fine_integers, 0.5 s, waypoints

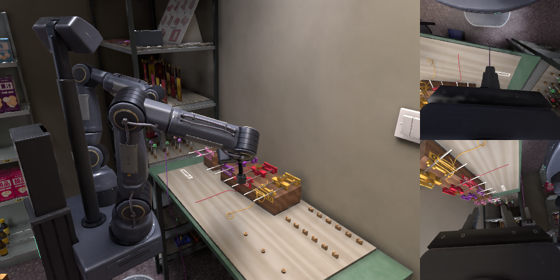R 369 -320 1081, 37 70 -62, -89 46 -1, 50. L 310 43 1034, 7 0 -100, 4 100 0, 0. Base. Camera -234 -995 1522, 57 74 -37, 79 -62 -2
36864,-31981,108082,-11978,19636,5768,4966,31012,4275,103429,620,30702,-25,0,0,0,0

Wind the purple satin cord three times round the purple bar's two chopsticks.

36861,-31904,108105,-12000,19651,5737,4966,31021,4343,103411,612,30692,-63,0,-485,-4005,-1278
